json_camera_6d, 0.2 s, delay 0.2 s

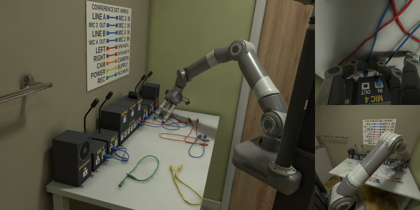R 56 64 1656, -37 86 33, -41 17 -90, 0, tips 0 -11 158, 30 111 168, 0 8 161, -30 95 176. Camera 574, 7 -95 -30
{"arm": {"position": [0.056, 0.064, 1.656], "rotation": [0.832, 0.472, -0.290, -0.409, 0.170, -0.897], "gripper": 0.000, "thumb": [0.000, -0.011, 0.158], "index": [0.030, 0.111, 0.168], "middle": [0.000, 0.008, 0.161], "ring": [-0.030, 0.095, 0.176]}}

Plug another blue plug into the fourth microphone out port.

{"arm": {"position": [0.085, 0.073, 1.645], "rotation": [0.858, 0.459, -0.229, -0.338, 0.170, -0.925], "gripper": 0.000, "thumb": [0.000, -0.002, 0.152], "index": [0.030, 0.107, 0.171], "middle": [0.000, -0.009, 0.150], "ring": [-0.030, 0.093, 0.177]}}
